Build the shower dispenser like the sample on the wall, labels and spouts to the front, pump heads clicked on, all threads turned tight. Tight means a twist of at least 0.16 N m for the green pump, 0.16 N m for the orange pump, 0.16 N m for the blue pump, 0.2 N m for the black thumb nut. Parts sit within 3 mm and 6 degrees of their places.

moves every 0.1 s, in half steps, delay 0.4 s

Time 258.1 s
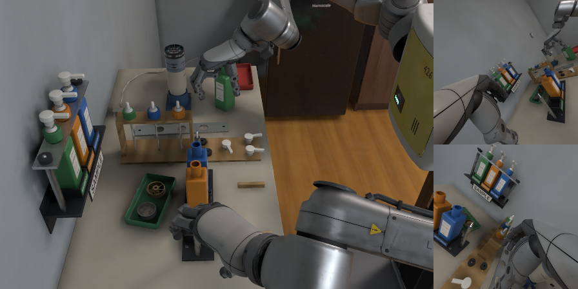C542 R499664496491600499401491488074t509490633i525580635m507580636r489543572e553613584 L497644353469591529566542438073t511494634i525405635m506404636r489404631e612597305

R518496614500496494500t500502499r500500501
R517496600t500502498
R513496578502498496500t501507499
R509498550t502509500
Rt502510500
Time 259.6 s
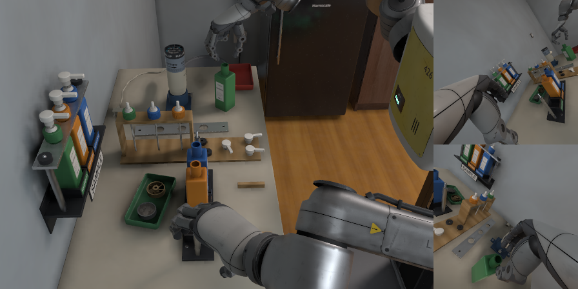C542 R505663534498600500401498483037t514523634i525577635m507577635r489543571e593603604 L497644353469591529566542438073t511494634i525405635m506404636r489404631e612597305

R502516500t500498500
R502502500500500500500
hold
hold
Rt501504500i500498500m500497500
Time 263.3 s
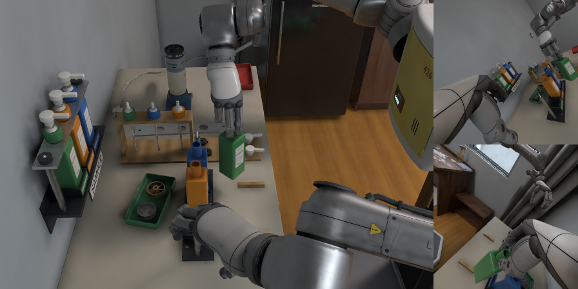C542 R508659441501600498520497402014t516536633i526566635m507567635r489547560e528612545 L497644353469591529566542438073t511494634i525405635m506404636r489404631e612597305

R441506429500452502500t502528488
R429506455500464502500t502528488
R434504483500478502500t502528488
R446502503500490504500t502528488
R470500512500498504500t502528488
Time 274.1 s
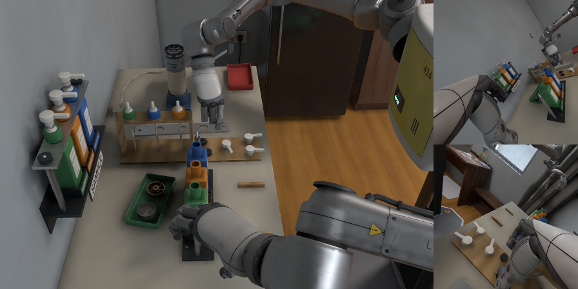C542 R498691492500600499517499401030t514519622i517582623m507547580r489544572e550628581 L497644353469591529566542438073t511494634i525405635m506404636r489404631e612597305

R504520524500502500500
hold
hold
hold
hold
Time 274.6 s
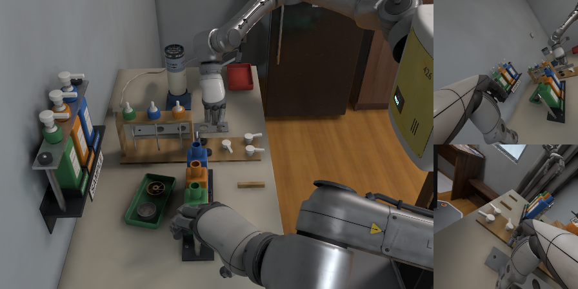C542 R500705508501600499506499400030t514518622i516583623m507547580r489544572e558632588 L497644353469591529566542438073t511494634i525405635m506404636r489404631e612597305

hold
R500498498
hold
hold
hold
R502512500500500502500
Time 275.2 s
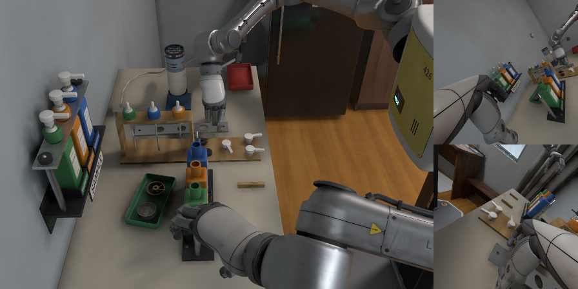C542 R500705508501600500506500400030t514518622i516583623m507547580r489544572e558632588 L497644353469591529566542438073t511494634i525405635m506404636r489404631e612597305

R502524500
R504520500
hold
R502500500
R502500500502500500500
hold
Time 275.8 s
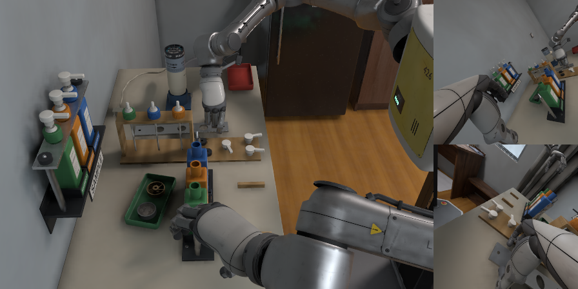C542 R499709507500600500506500400030t514518622i516583623m507547580r489544572e558634588 L497644353469591529566542438073t511494634i525405635m506404636r489404631e612597305

hold
Rt500502500i500499500
Rt501506500i501495500
Rt501509500i501492500
Rt500501500i500499500
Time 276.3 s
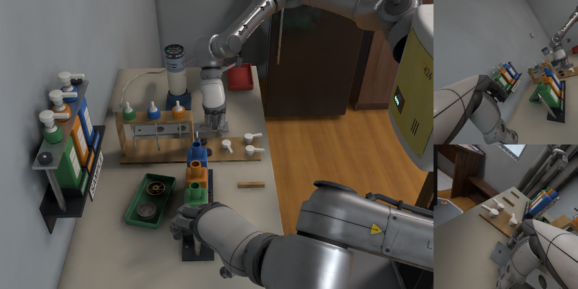C542 R500709507500600500506500400030t514518622i516582623m507547580r489544572e558634588 L497644353469591529566542438073t511494634i525405635m506404636r489404631e612597305

Rt500501500i500498500m500500499r500500499
Rt500502499m500500497r500500497
R504500502t500505499i500495499m500500496
R522500506t500505499i501495499r500500497
R544500511m500500497r500501497
R562500515t500505500
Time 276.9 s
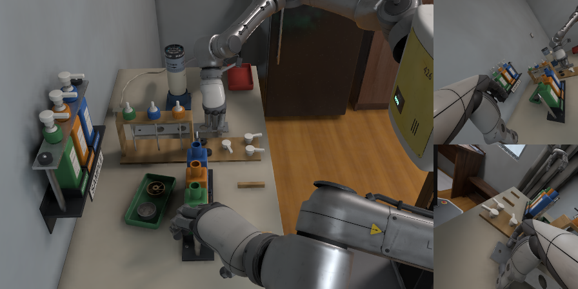C542 R500709507500600500506500400024t515523622i517578623m507547579r489544570e558634588 L497644353469591529566542438073t511494634i525405635m506404636r489404631e612597305

R574500515t500504500m500500498
R580502517t500504500e546478533
R578504517
R568504515
R554502511
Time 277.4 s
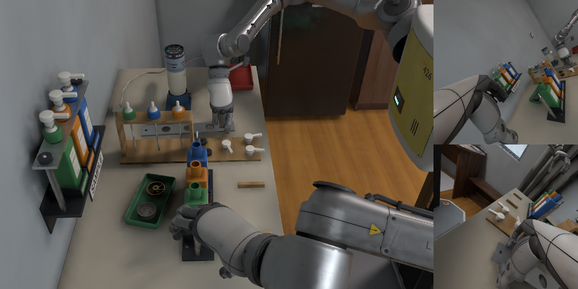C542 R510708509499600501506501400022t515524622i517577623m507547575r489545566e565631593 L497644353469591529566542438073t511494634i525405635m506404636r489404631e612597305

R532502508
R514504504
hold
hold
Rt500503500i500497500
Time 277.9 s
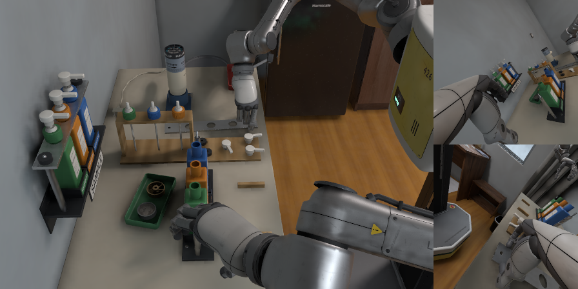C542 R525708512499600501506501400022t515524622i517577623m507547574r489545566e574627599 L497644353469591529566542438073t511494634i525405635m506404636r489404631e612598305

Rt500501500i500499500
R502502502t500499500i500501500
hold
Rt500499500i500501500
Rt500498500i500501500
Rt500496500i500503500
Ri499504500
Ri500502500m500500501r500500501
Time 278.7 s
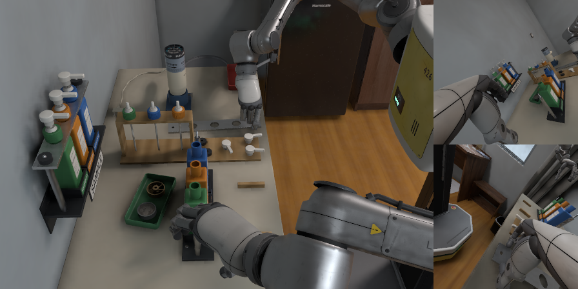C542 R525709512500600500506500400023t515523622i517578622m507547574r489545566e574627599 L497644353469591529566542438073t511494634i525405635m506404636r489404631e612598305

Rm500500503r500499503
R502496500i500500501m500500504r500499504
R500482500i499501501m500500504
R492468500m500500503r500500502
R464464497
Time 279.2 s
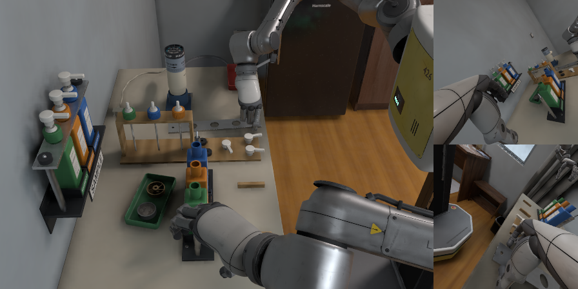C542 R525709512500600500506500400029t515519622i517582622m507547575r489544567e574627599 L497644353469591529566542438073t511494634i525405635m506404636r489404631e612598305

R434470495500498500500
R414484493
R406498491500498500500e437520459
R414514491500498500500
R428526493500498502500
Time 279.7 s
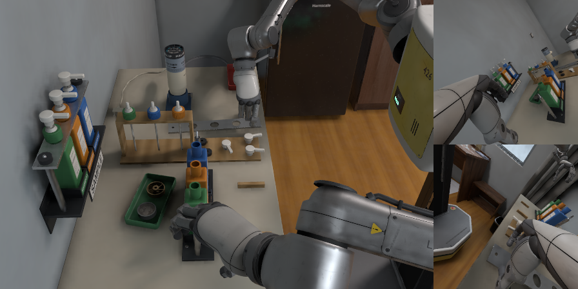C542 R520703512500600500506500400030t515519622i516583623m507547580r489544571e571626597 L497644353469591529566542438073t511494634i525405635m506404636r489404631e612598305

R458534497500498502500
R484532500
R500520502
hold
hold
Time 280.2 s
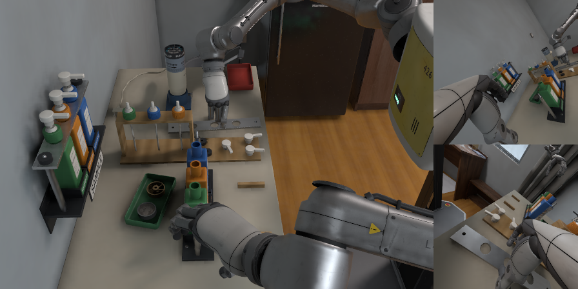C542 R498707510501600500509500400030t515519622i516583624m507547580r489544571e558633588 L497644353469591529566542438073t511494634i525405635m506404636r489404631e612597305

hold
Rt500502501i500499501
Rt501505501i501495501
Rt501508501i501492501
Rt500503500i501489500
Rt500500499i500498500
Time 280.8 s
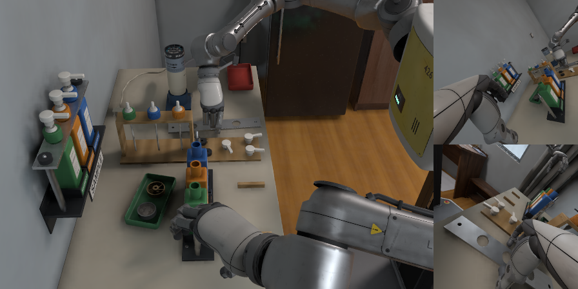C542 R498709510500600500509500400029t515520622i516582623m507547580r489544571e557634588 L497644353469591529566542438073t511494634i525405635m506404636r489404631e612597305

Rt500505499i500496499m500500499r500500499
Rt500506499m500500498r500500498
R504496504t500506499m500500497
R504488502t500505499r500500498
R502478502i501495499
R502472500t500505500i501495499m500500499
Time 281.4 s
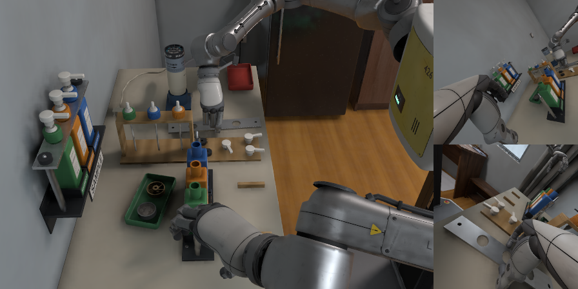C542 R498709510500600500509500400023t515523622i517577623m507547579r489544570e557634588 L497644353469591529566542438073t511494634i525405635m506404636r489404631e612597305

R502462500t500505500i501495499r500500499
R504460502t500506499i500495499m500500499
R502472502t500501500i500500501m500500504r500500504
Rt500502501i500498502r500500504
Rt500503500i500497500m500500503r500500502
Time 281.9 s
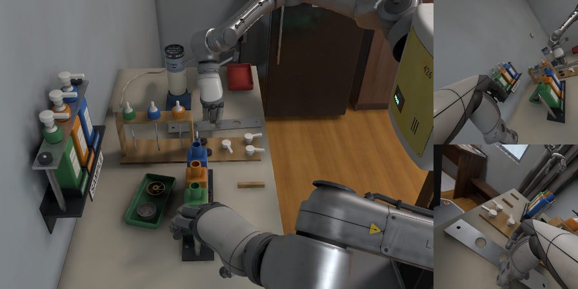C542 R498703510500600500509500400015t516528622i518572622m507547576r489544568e558632588 L497644353469591529566542438073t511494634i525405635m506404636r489404631e612597305

Rt501512497i502488495m500500498r500500498
Rt499496500i499505500m500500501r500500501
R504500500500498500500t498489501i498512502r500500501
R504502500t497484502i497516503
Rt498488500i499511500
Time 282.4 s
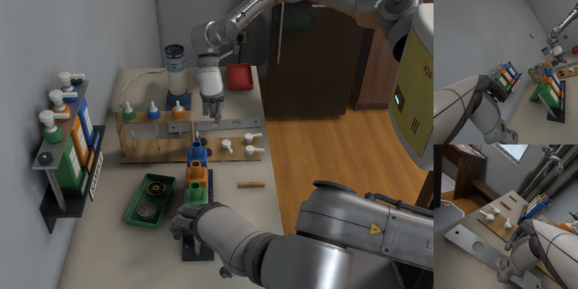C542 R498700510500600500509500400005t517535621i519565622m507547579r489544570e558630589 L497644353469591529566542438073t511494634i525405635m506404636r489404631e612597305

Rt499493500
hold
R502498502
hold
hold
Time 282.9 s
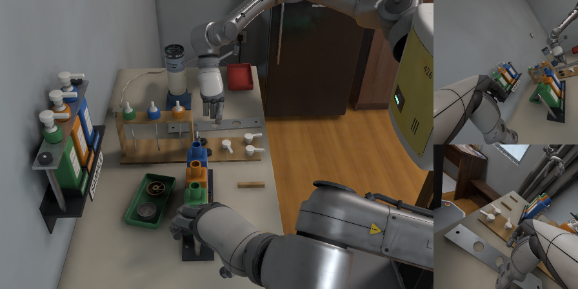C542 R498700510500600500510500400029t515520622i517582623m507547580r489544571e558630588 L497644353469591529566542438073t511494634i525405635m506404636r489404631e612597305

R502500502
hold
R502498502
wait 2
R502518500
R502536500
R502544500
R502538500
R502522500
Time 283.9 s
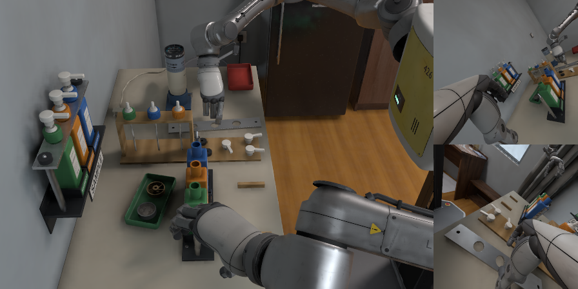C542 R498700510500600500510500400030t514519622i517583623m507547580r489544571e558631588 L497644353469591529566542438073t511494634i525405635m506404636r489404631e612597305

hold
R502502502500500500500
hold
Rt501502500i500498501
Rt501506500i500495501
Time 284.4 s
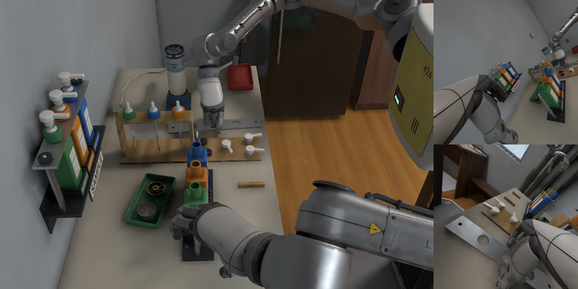C542 R498709510500600500510500400030t514519622i517583623m507547581r489544571e558635588 L497644353469591529566542438073t511494634i525405635m506404636r489404631e612597305

Rt502509501i501492501
Rt500503500i501489500
Rt500499500i500499500
Rt500504499i500496499m500500498r500500499
Rm500500497r500500498
R504496504t501507499i501496499m500500497r500500497
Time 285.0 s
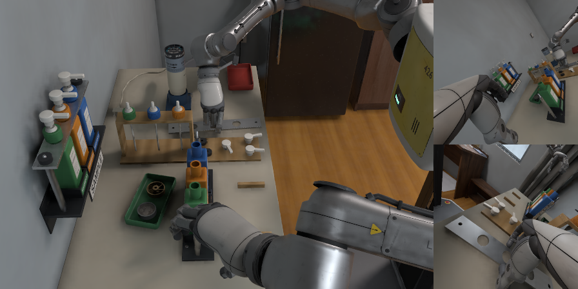C542 R498709509500600500510500400023t515523623i517578624m507547581r489544571e558635587 L497644353469591529566542438073t511494634i525405635m506404636r489404631e612597305

R504488504t500506499m500500498
R502478502t500505499i501495499
R502472502t500505499i500494499m500500499
R502462500
R502456500t500507499i501492498m500500498r500501499
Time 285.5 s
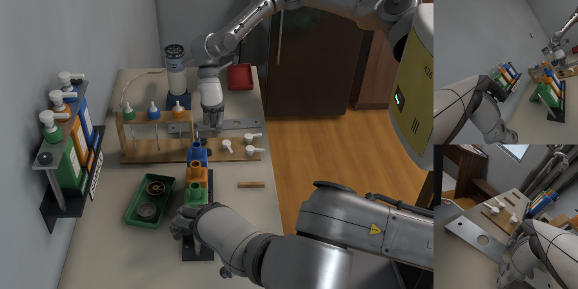C542 R498708510500600500510500400022t515524622i517577623m507547577r489544569e558635588 L497644353469591529566542438073t511494634i525405635m506404636r489404631e612597305

R502468500t500508498i501491497r500501498
Rt501509498
Rt501510498i502490497m500500499
R500498502t501511497i502489496m500500499r500500499
R502494500t501512497i502488496m500501498
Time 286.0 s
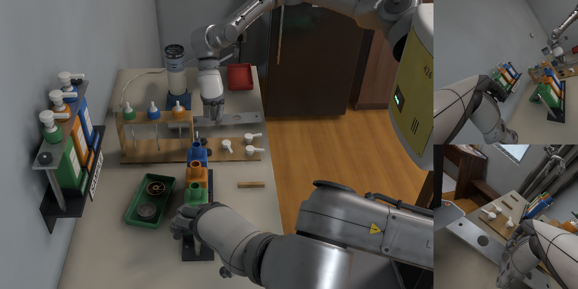C542 R498700510500600500510500400021t515524622i517576624m507547575r489544567e558631589 L497644353469591529566542438073t511494634i525405635m506404636r489404631e612597305

R502472498500502500500t501513497i502487496r500500498e496482498
R502448496500508500500t501514496e502470504
R500424486500520500500t501514496i502486495m500500499e504462506
R498414474498530500500t501515496i502485494r500501499e506454504
R496414464498536500500t501516496i502484494m500500499e502452500
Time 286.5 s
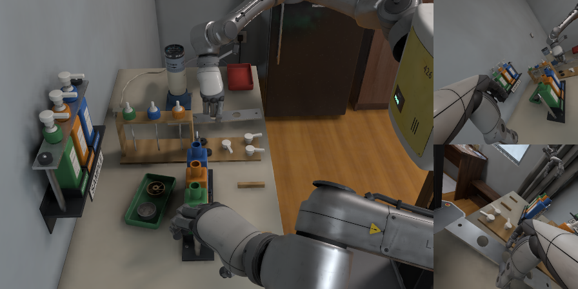C542 R498699510500600500510500400021t515524622i518577624m507548573r489545566e558630589 L497644353469591529566542438073t511494634i525405635m506404636r489404631e612597305

R497426456500540500500t501517495i502483493m500500499e500464498
R495432446500542500500t501517495m500500499r500500499e490468490
R495438440498540500500t502518495i503482493m500500499
R495446434498540500500t502519494i503481492m500500499
R495454430498540502500t502520494i503480492m500500498r500500499
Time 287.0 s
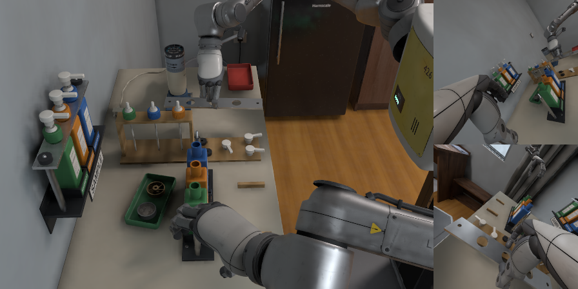C542 R497680504500600500487500401021t515525623i518577624m507548572r489546564e560618590 L497644353469591529566542438073t511494634i525405635m506404636r489404631e612597305

R493458426498542502500t502520494r500501499
R493462424498542500500t502521494i504479491
R493468422498540500500t502522493i504478490m500501499r500501499
R493472420498540502500t502523493
R493476418498540502500t502523493
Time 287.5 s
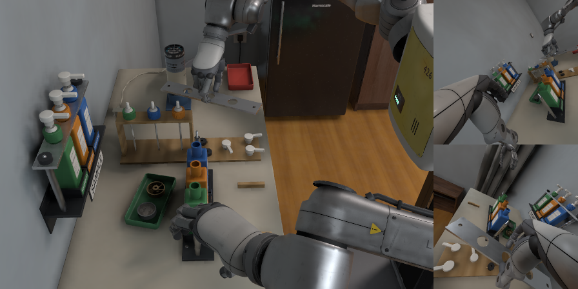C542 R495666487500600499452499412021t515525623i517577624m507548570r489545562e553613583 L497644353469591529566542438073t511494634i525405635m506404636r489404631e612597305

R493478418500542502500t502523493m500500499r500500499
R493480418500542500500t502523492
R493484418500540502500t502523492
R493488418498540502500t502523492e451492399
R493492418498540502500t502523492e457486395
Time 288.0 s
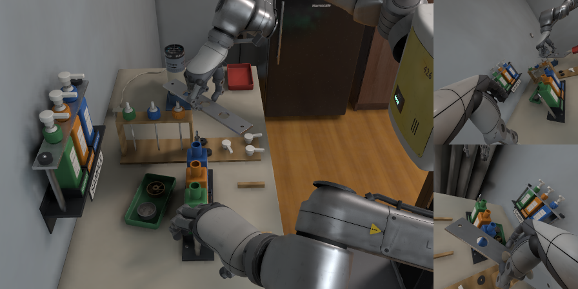C542 R493659466500600499424499435022t515525623i517577624m507549568r489547561e538613566 L497644353469591529566542438073t511494634i525405635m506404636r489404631e612597305

R493496420500540502500t502523492e462494387
R493502420500540502500t502523492e468500382
R491512418500540502500t502523492e474506378
R491522420500538500500t502523492e482510382
R495534440500526500500t502523492e489520412
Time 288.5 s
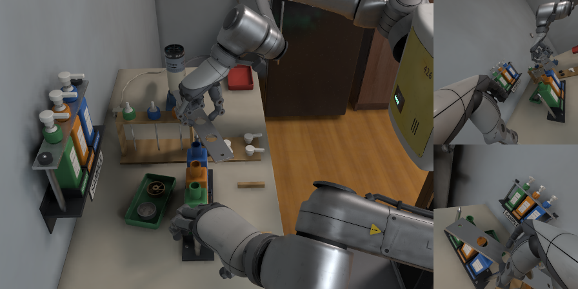C542 R490656444499600499406498467022t515525623i517577624m507549568r489547560e526611540 L497644353469591529566542438073t511494634i525405635m506404636r489404631e612597305

R498538466500514502500t502523492e495524450
R502524490t502523492e498514480
R502508500t502523492
R502498502t502523492
Rt502523492
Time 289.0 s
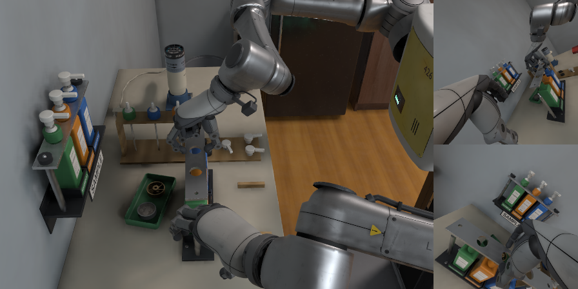C542 R488662425499600500400499497022t515525623i517577624m507549568r489547560e522614516 L497644353469591529566542438073t511494634i525405635m506404636r489404631e612597305

Rt502523492
R502502504498500500500t502523492
R504506506t502523492
R504506504498500498500t502523492
R502504502t502523492
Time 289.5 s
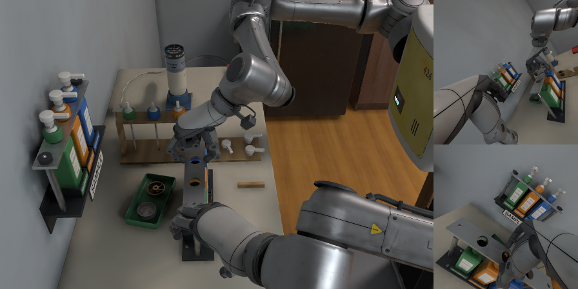C542 R488665424498600500400498498022t515525623i517577624m507549568r489547560e522615515 L497644353469591529566542438073t511494634i525405635m506404636r489404631e612597305

R502504502t502523492
R502506502t502523492
R502504502t502523492
Rt502523492
Rt502523492
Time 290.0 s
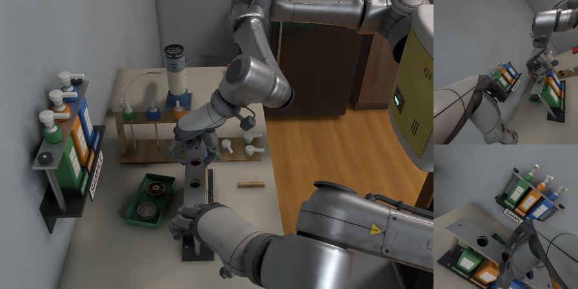C542 R488667424499600498400499498022t515525623i517577624m507549568r489547560e522616516 L497644353469591529566542438073t511494634i525405635m506404636r489404631e612597305

Rt502523492
R504500502t502523492
R504512502t502523492
R502522502500500502500t502523492
R502528502t502523492
R502524502t502523492
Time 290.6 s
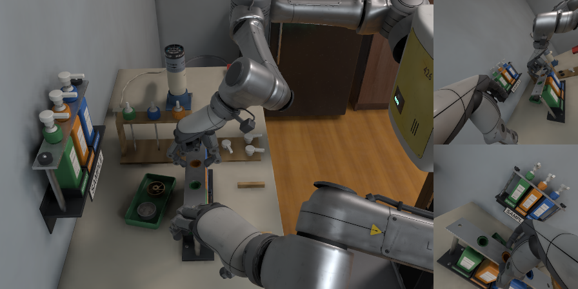C542 R488668424499600498400499498022t515525623i517577624m507549568r489547560e522617516 L497644353469591529566542438073t511494634i525405635m506404636r489404631e612597305

R504514502t502523492
Rt502523492
Rt502523492
Rt502523492
Rt502523492
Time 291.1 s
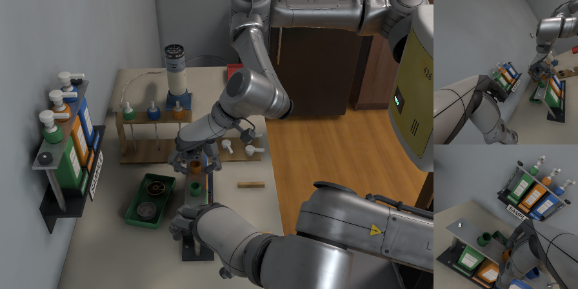C542 R488674424498600498400498498022t515525623i517577624m507549568r489547560e522621516 L497644353469591529566542438073t511494634i525405635m506404636r489404631e612597305

Rt502523492 Lt500502500i500497500m500499500r500501500
Rt502523492 Lt499507501i500492501m500495500r499518496
Rt502523492 Lt498512500i501487500m500489500r499544477
Rt502523492 Lt498513499i501488499m500486500r500548452
Rt502523492 Li500492499m500489500r502529449
Rt502523492 Lr501508467
Rt502523492
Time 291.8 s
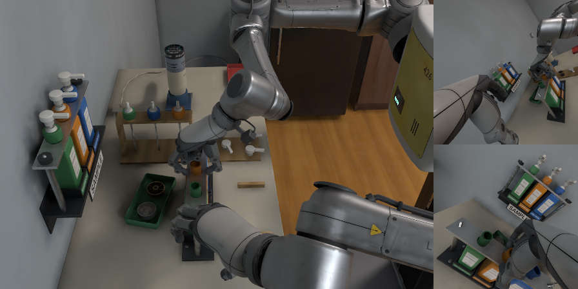C542 R488674424498600498400498498022t515525623i517577624m507549568r489547560e522621516 L497644353469591529566542438088t510501634i525395636m506399636r487428624e612597305

Rt502523492 Lr500500496
R502498502t502517495i503483493
Rt501506499i501494498
Rt500499500i500501500
hold
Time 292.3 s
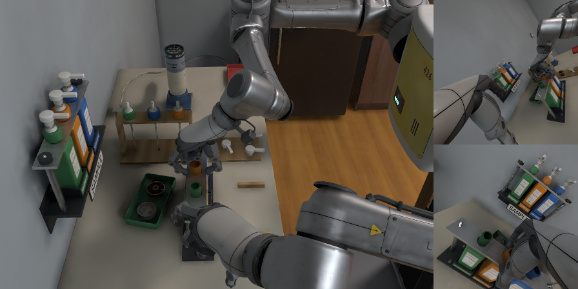C542 R488674424498600498400498498022t515525623i517577624m507549568r489547560e522621516 L497644353469591529566542438103t509510633i525389635m506388636r489457572e612597305

Rt500498500i500502500
Rt500497500i500503500m500499502r500499502
Rt499495500i499505500m500499506r500499505
Rt499492503i499507503m500500506r500499506
Ri499506503m500500507r500499506
Rm500500506r500499505
R502496502m500499505r500498504
R502480502
R502464502
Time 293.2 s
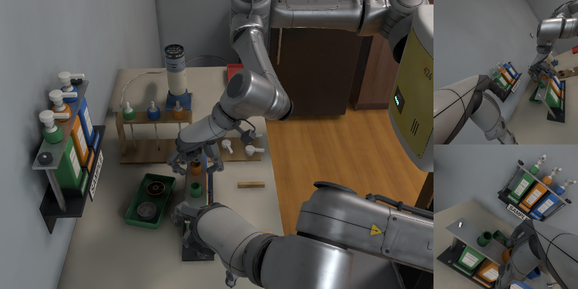C542 R488674424498600498400498498032t514517625i516584626m507548574r489545566e522621516 L497644353469591529566542438103t509510633i525389635m506388636r489457572e612597305

R502458502m500500501r500500501
R502460502
R502474502
hold
hold
